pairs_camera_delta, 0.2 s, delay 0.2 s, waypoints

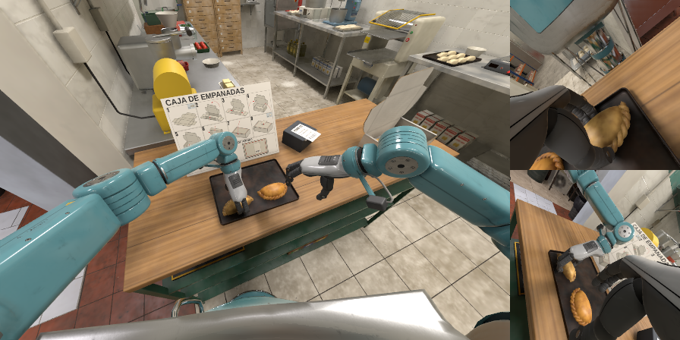R 135 50 462, -9 60 79, -86 -45 24, 72, tips 15 3 124, 21 90 126, 4 90 125. L -64 118 602, -4 60 80, -50 -70 51, 44, tips 15 -18 124, 21 -78 125, 4 -77 125. Base. Camera 557, 0 -65 -76

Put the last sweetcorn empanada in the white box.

R: position x=+0 y=+0 z=+1 grip=+1 thumb thumb_x=+0 thumb_y=+0 thumb_z=+0 index index_x=+0 index_y=+0 index_z=+0 middle middle_x=+0 middle_y=+0 middle_z=+0 | L: position x=+0 y=-2 z=-3 grip=-15 thumb thumb_x=+0 thumb_y=-7 thumb_z=-1 index index_x=+0 index_y=+3 index_z=-1 middle middle_x=+0 middle_y=+3 middle_z=-1 | base forward=+0 left=+0 turn_left=+0.0
